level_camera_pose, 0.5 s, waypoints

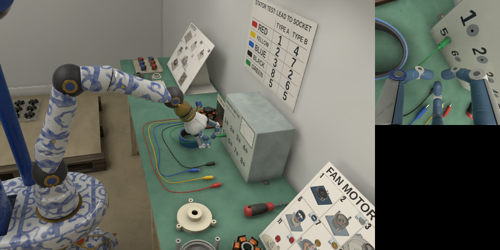R 118 690 929, 58 80 14, 59 -30 -75, 18, tips 0 -17 133, 15 8 133, -15 9 133. Base. Camera 1539, 2 56 83, 100 -4 0
R530672482558580514559470425018t500500500i500500500m500500500 B500500500

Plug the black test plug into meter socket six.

R524680465553582521570471434017
